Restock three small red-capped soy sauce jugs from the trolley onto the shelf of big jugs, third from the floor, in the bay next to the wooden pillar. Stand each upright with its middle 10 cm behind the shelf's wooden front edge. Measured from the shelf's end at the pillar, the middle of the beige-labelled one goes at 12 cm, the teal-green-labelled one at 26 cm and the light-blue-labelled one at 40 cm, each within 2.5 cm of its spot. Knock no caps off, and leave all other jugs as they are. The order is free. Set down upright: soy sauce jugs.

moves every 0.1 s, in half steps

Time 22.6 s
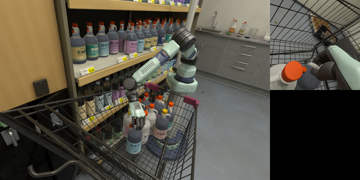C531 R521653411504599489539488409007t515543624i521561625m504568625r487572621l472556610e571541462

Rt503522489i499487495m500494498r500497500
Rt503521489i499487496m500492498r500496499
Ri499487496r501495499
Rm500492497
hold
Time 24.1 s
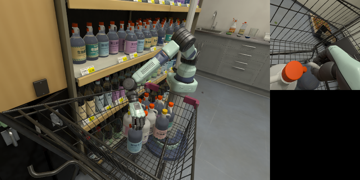C531 R521653411505599489539488409001t516546622i521558624m504566624r488570621l472561610e571542462

hold
hold
hold
Rt501515493i499490496m500495499
Rt500510496i500493498m500497500r500498500
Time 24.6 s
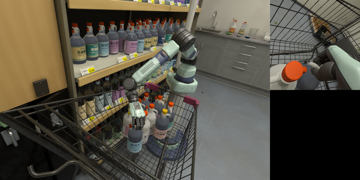C531 R521653410505599488539487409001t516546622i521558624m504566624r487569621l472561610e570542462

Rm500497499
Rr500497499
R498498501i499492497
R496498499
R493494498
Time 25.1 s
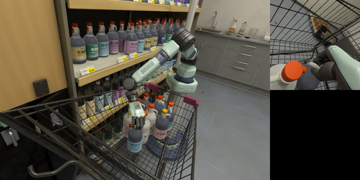C531 R520653410505599489539488409001t516546622i520558625m504566624r487569621l472561610e570542462

R491490497
R488482495
R486470494t499514494i500491497m500496499
R486454494t500517492i500489496
R485434492t501520490i500488495m500495498r501497499
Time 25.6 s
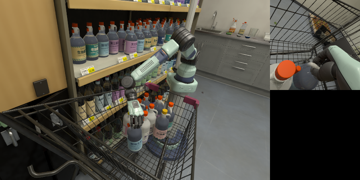C531 R518649410505599489539488409001t516545623i521558625m504565625r487569621l472562610e570541463

R486412494
R489398497499504503500l501499499e525454517
R493384498499508503500t500519491
R497376499497512503500
R500368500496518506500
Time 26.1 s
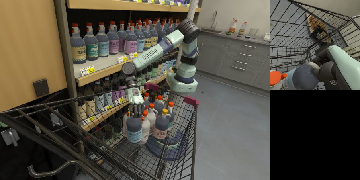C531 R516628409503599488535487407001t516545623i521558624m505565624r488568621l472561609e575531466

R501360502494524508500
R503354503492532509500e574414546
R504350505491536511500
R506350504491542511500
R505354509491544511500t499518491l502499500
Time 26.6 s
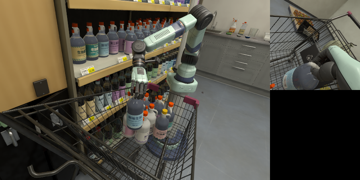C531 R516599409493598483513484402001t516545623i521558624m505565624r488568621l471561609e590513476

R502364514491546511500
R501374523493548511500
R502390531495548510500
R501404542497548509500e579458561
R500422552501550508500
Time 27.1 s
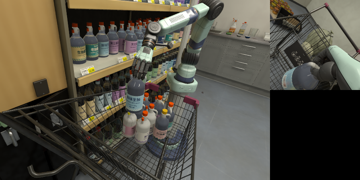C531 R516577415481597484481481404001t516545622i521558624m505565624r488568621l472562609e607501489

R499436561502550508500t498518492l503498499
R497448568504550505500
R496456573504550505500
R495462575505550503500
R496466577505552503500e577508496
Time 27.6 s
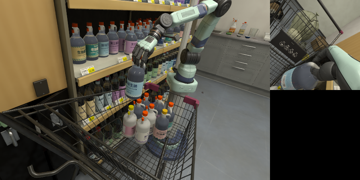C531 R515568430476597494448482416001t517545623i521558624m505564624r488568621l472561609e620496498

R494466578507552502500
R494464578508552504500
R494462578508552504500
R496462577508550504500
R496462577506550506500t496518491l504498500
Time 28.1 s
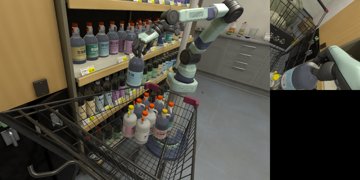C531 R514562446475597507422484440001t517545623i521558624m505564624r488568621l472561609e636502491

R497462577505550509500e564566425
R497462577502548512500e559570424
R497464577501546515500e552572426
R497464577500546519500e547574430
R497466577499544523500
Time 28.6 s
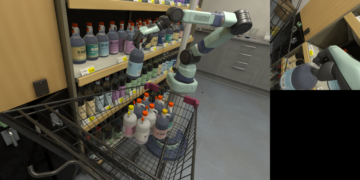C531 R513556462471594515408477469001t517545623i521558624m505564624r488568621l472562610e647515477

R499466574498544526500
R499468574497542528500t496517492l505498499
R499468574495542531500
R499468574495540531500
R499468574496540533500
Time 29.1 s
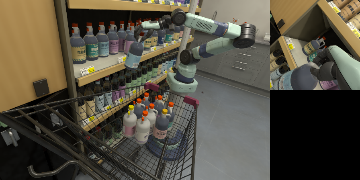C531 R513550478459588522409458498001t516545623i521558624m505564624r488568621l472562610e653530465

R499468574496540533500
R499468574496542533500
R499468574496542533500t495518492l505497499e468606428
R498470570495540531500e458604434
R498470566495538531500
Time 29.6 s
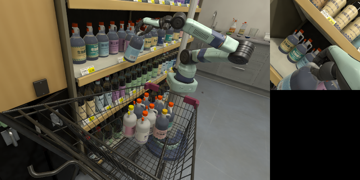C531 R512544494448579532424440525000t516545623i521559625m504563624r488568621l472562610e649549452

R499472561496534527500
R498476553497530524500t494517492i499486495m500498500l506499498
R500480544498526520500
R498484534499520517500
R500486525500516513500i499485494l504501499
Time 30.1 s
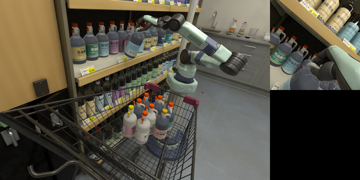C531 R511540504444573540440431540000t516546623i521560626m504562624r488567620l473564609e640563444

R499488517
R501492508502506506500
Rt495516492l504501499
hold
hold
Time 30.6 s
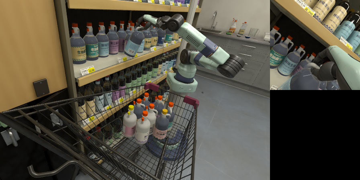C531 R511540506444571542443430543000t515545623i521559625m504562624r488568621l473568609e637566443

R496496501
R491496505503500503500
R477496514
R463496522
R447496536t497516493m500500499l502499500
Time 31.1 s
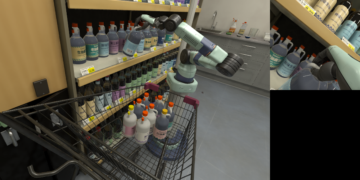C531 R507540508443571542443429542000t515545623i520559625m504562624r488568621l473568608e634564442

R433494547503500501500
R423494554502500499500
R417494561e418430514
R415492561500500500500e414430520
R417494561500500500500e413434524
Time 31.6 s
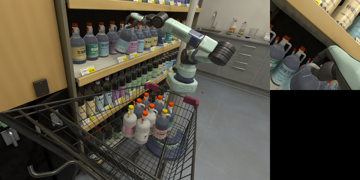C531 R491540520445572542442431543001t515545623i520558625m504563623r488568621l473569609e619551445

R424494556l502497500e420442526
R430496550500498500500e426450526
R444500541499498498500
R455504531496500495500t498516492m500497499
R468516525492500490500
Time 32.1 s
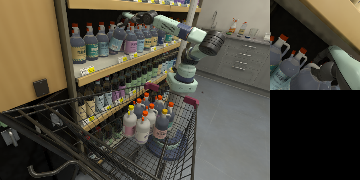C531 R478541530447575540440433544001t514544623i520558625m504562623r488568621l473568609e605540450

R475526519489500485500
R480532515488500481500
R484534509488500483500
R489532506491500486500
R492526501494500489500
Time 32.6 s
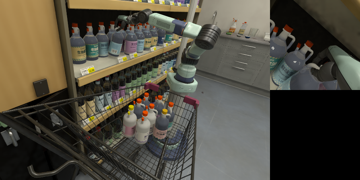C531 R474548532457584533433445550000t515544623i520557625m504561623r488568621l473568609e599534455

R490520495501500491500
R486516488505500490500
R479510480513500487500
R474508473514500485500
R474504473516500484500
